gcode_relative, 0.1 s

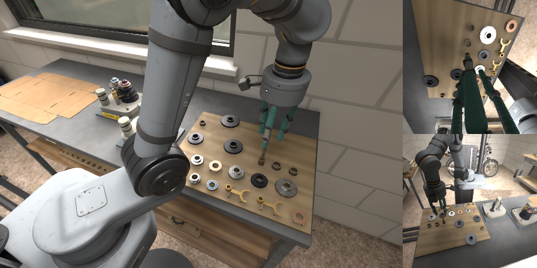R 462 -268 145, -1 0 -100, -60 -80 0, 48. Base. Camera 25 -278 557, 63 33 -70, 43 -90 -4

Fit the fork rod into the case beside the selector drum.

G91 G1 X-0.4 Y1.3 Z-8.0 A0.0 B0.0 C0.0 S21.8
